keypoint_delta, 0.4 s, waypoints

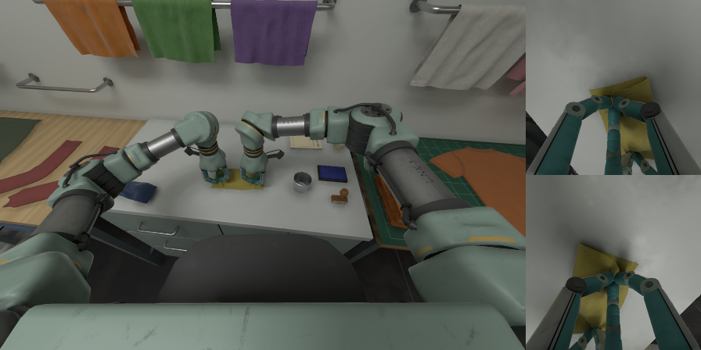R -28 534 393, 0 100 0, -28 0 -96, 1, tips 0 -8 146, 6 6 146, -8 4 143. L -166 533 399, 1 100 -1, -18 1 98, 1, tips 0 7 146, 8 -6 146, -8 -3 143. Base. Head 0 52. Camera 972, 0 79 62, 100 0 0

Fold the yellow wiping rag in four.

R503500499509501533490501467t500482501i516507500m485510503 L497500500493501532505500466t500519501i514494501m485490504 B500500500
